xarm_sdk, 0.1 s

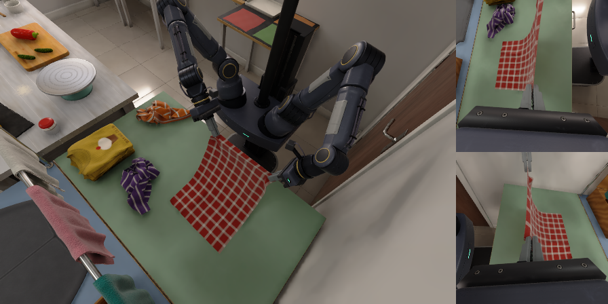R 396 40 1058, 17 71 -68, 97 0 24, 2. L 398 315 1059, 21 -47 -86, -97 1 -24, 2. Base. Camera 773 366 1747, -43 -29 -86, -65 75 7
right.set_servo_cartesian([396.2, 40.4, 1058.3, 160.5, -43.6, 103.8])
right.set_gripper_position(13)
left.set_servo_cartesian([398.1, 315.2, 1058.6, -164.2, -26.9, -97.9])
left.set_gripper_position(14)
base.move(0.0, 0.0, 0.0)

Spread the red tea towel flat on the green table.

right.set_servo_cartesian([364.6, 39.6, 1041.9, 165.5, -44.0, 100.1])
right.set_gripper_position(18)
left.set_servo_cartesian([366.2, 316.5, 1042.6, -168.1, -27.6, -95.6])
left.set_gripper_position(2)
base.move(-0.1, -0.1, 0.0)
